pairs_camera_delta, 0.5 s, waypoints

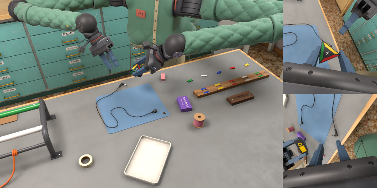R -126 -129 1133, 51 81 28, -67 17 72, 36. L -19 -107 1072, -71 36 60, 13 -78 62, 50. Camera 735, -4 -76 -65

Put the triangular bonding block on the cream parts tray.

R: position x=-2 y=-5 z=-4 rotation rx=+0.0 ry=+0.0 rz=-0.1 | L: position x=+0 y=+1 z=+0 grip=-10
